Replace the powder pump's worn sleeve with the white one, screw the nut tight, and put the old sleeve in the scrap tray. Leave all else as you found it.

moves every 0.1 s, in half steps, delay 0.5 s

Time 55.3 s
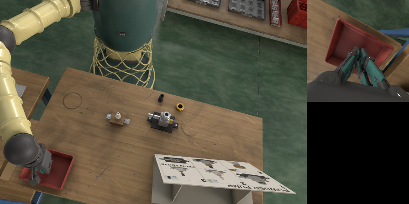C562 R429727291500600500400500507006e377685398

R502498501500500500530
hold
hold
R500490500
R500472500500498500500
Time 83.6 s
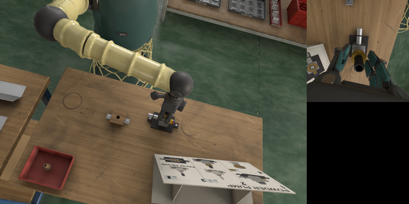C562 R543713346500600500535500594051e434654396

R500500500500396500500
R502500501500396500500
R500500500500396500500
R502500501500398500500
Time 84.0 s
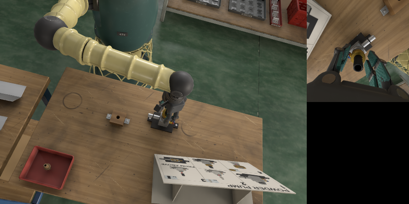C562 R543713346500600500457500590051e432662393

R500500500500400500500
R500500500500400500500
R500500500500420500500
R502500501499460502500
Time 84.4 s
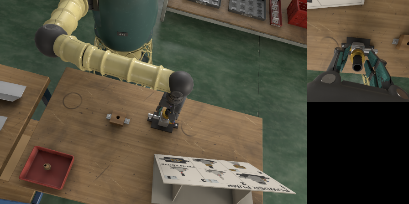C562 R543713346500600500405500531051e432668390

hold
hold
R498500499500500500460
R498500499500500500460
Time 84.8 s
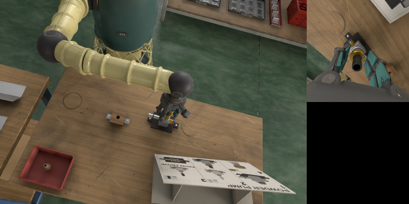C562 R543713346500600500409500458051e432674388

R499500502500502500460
R498500499500502500490
R500500500500520500490
R500500500500558500490
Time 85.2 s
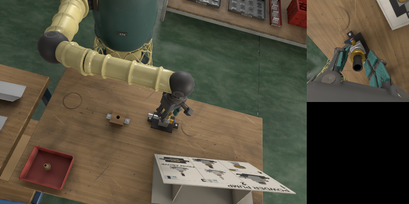C562 R543713346500600500414500449051e432675387

R500500500500588500500
R498500499500600500500
R498500499500602500500
R500500500500602500500
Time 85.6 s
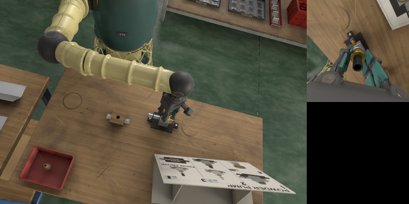C562 R543713346500600500413500451034e432675387

R500500500500604500500
R500500500500606500500
R500500500500606500500
R500500500500604500500
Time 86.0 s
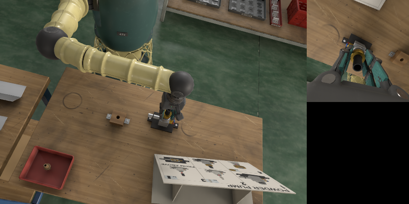C562 R543713346500600500401500515034e432671389

R501500498500604500500
R501500498500604500500
R501500498500606500500
R499500497500606500500
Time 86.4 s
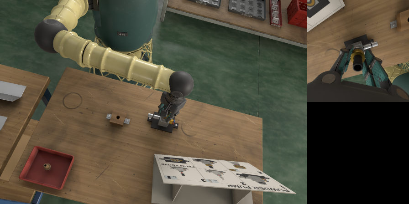C562 R543713346500600500442500581034e432664391

R499500497500604500500
R499500497502606501500
R499500497502606501500
R499500497500606500500
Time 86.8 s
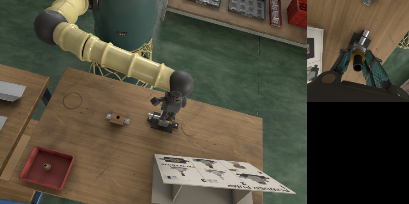C562 R543713346500600500518500598034e433657395

R499500497500604500500
R499500497500606500500
R499500497499606502500
R497500496499606502500
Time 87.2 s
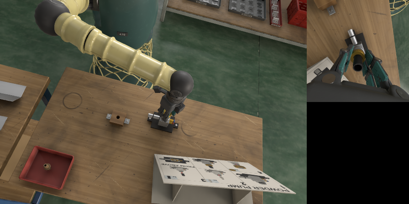C562 R543713346500600500583500555034e435650399

R497500496499604502500
R497500496499606502500
R497500496499606502500
R497500496499604502500
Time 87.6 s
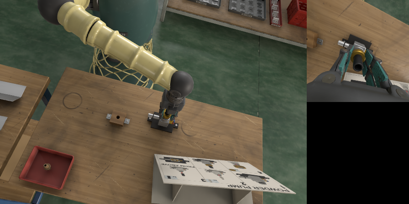C562 R543713346500600501598500478034e439642404

R497500496501592503500
R497500496501552503500
hold
R497500496499502502500
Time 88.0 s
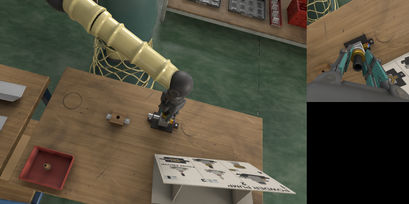C562 R543713346501600500552500414034e444634411

hold
hold
R497500496499498502517
hold
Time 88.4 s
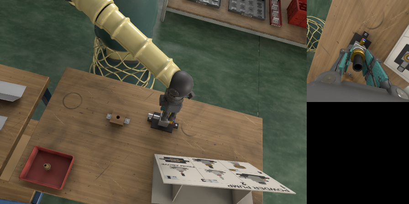C562 R543713346501600500501500400034e450628417

hold
hold
R504500502500486500500
R502500501500446500500
R500500500500410500500e474528472
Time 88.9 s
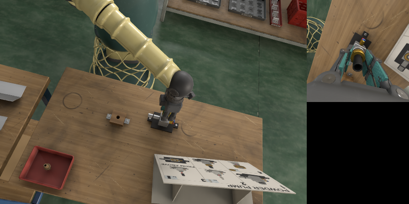C562 R543713346501600500501500400037e450627417

R500502500500396500500
R500500500500396500500
R497500501500396500500
R497500501500394500500
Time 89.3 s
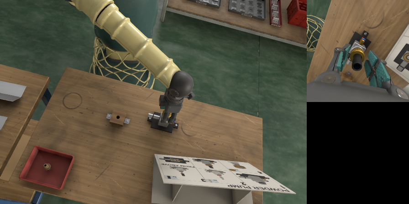C562 R543713346500600500505500400051e450628416

R500500500500394500500
R502500501500396500500
R502502501500396500500
R501502503500396500500
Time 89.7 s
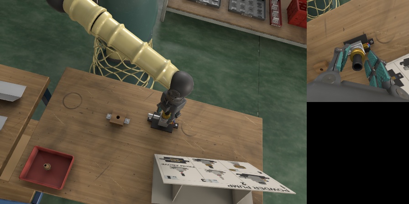C562 R543713346500600500571500430052e443635410

R500500500500394500500
R500500500500394500500
R500500500500396500500
R502500501500396500500
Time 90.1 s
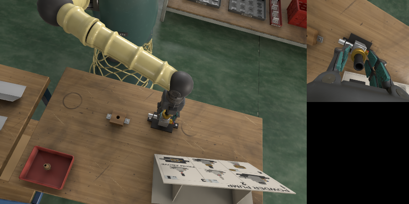C562 R543713346500600500600500503051e438644403

R502500501500394500500
R500500500500396500500
R500500500500396500500
R499500502500394500500
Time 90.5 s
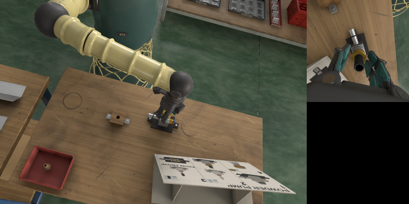C562 R543713346500600500567500574052e434653397

R502502501500394500500
R500500500500396500500
R502500501500396500500
R500500500499396502500
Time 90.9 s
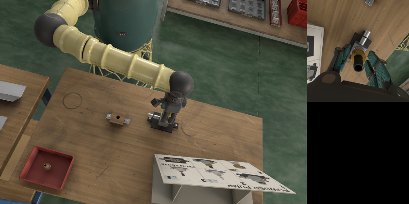C562 R543713346500600500493500600052e433660393

R502500501500398500500
R502500501500398500500
R500500500500400500500
R500500500500408500500
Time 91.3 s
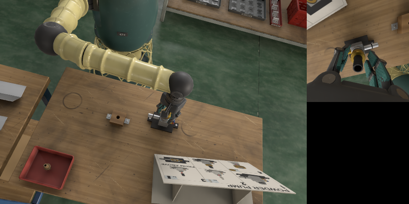C562 R543713346500600500423500564052e432667390

R500500500500442500500
hold
hold
R500500500500500500460
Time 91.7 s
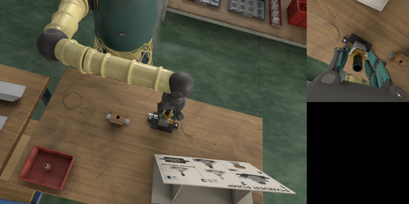C562 R543713346500600500400500491051e432673388

R500500500500500500460
R499500502500502500460
R500500500500502500490
R500500500500506500490
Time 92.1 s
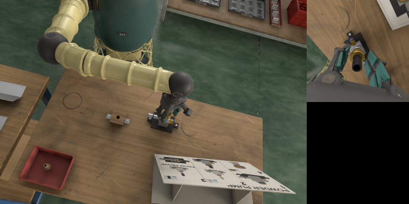C562 R543713346500600500414500449051e432676387

R500500500500542500490
R500500500500582500500
R500500500500598500500
R500500500499598502500
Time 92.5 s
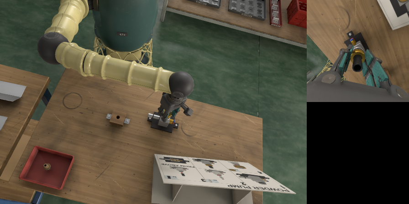C562 R543713346500600500414500449035e432676387

R500500500500602500500
R500500500500604500500
R500500500500606500500
R500500500500606500500
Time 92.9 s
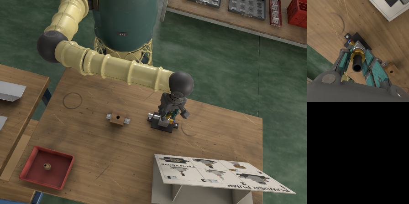C562 R543713346500600500402500479034e432673388

R500500500502604501500
R501500498502604501500
R501500498502606501500
R501500498502606501500
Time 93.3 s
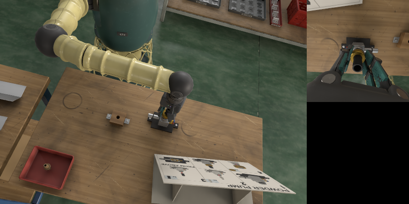C562 R543713346500600500415500553034e432668390

R501500498500606500500
R501500498500604500500
R499500497502604501500
R499500497500606500500
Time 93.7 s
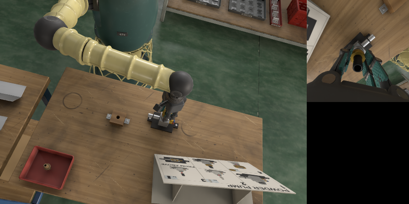C562 R543713346500600500480500598034e432661393

R499500497500606500500
R499500497500604500500
R500500496500606500500
R500500496500606500500
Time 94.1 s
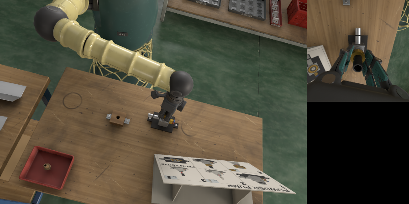C562 R543713346500600500557500582034e434653397

R497500496499606502500
R497500496499606502500
R497500496499604502500
R497500496499606502500
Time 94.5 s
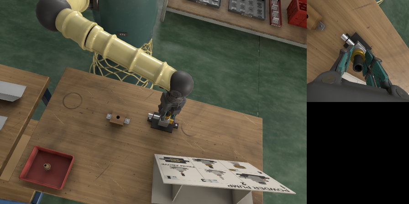C562 R543713346500600500599500517034e437646402

R497500496499606502500
R497500496501602503500
R497500496501568503500
R497500496501528503500
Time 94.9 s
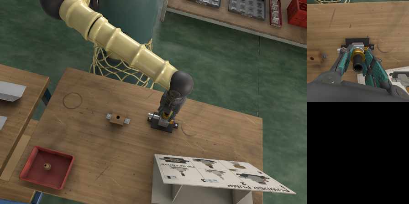C562 R543714346501600500580500440034e441638407

hold
hold
R497500496499498502517
hold
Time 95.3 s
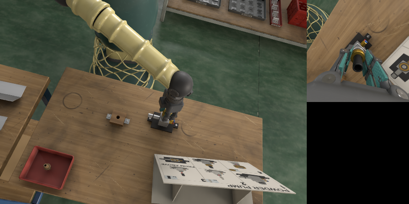C562 R543714346501600500513500401034e448630415

hold
hold
R502500501500496500500
R502500501500464500500
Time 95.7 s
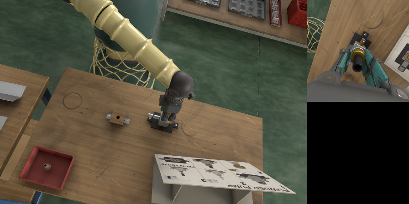C562 R543714346501600500501500400034e449628416

R502500501500422500500e478524476
R500500500500400500500
R499500502500394500500
R497500501500394500500
